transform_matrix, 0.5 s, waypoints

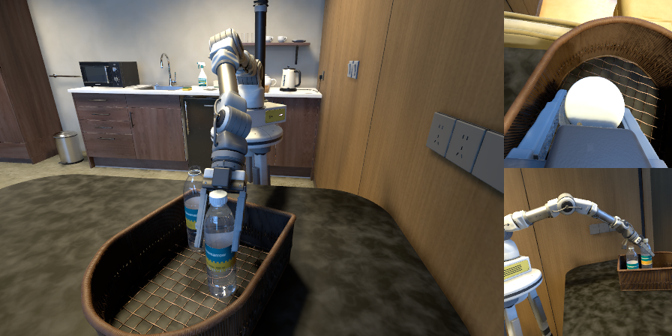R 619 -536 895, 44 -47 -77, -73 -68 0, 58. Camera 967 -730 1209, -73 57 -38, 62 79 1
matrix: 0.527 -0.729 0.437 0.619 -0.561 -0.685 -0.465 -0.536 0.638 0.000 -0.770 0.895; gripper: 0.058

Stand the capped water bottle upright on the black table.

matrix: 0.560 -0.683 0.469 0.606 -0.524 -0.731 -0.438 -0.495 0.642 0.000 -0.767 0.990; gripper: 0.054
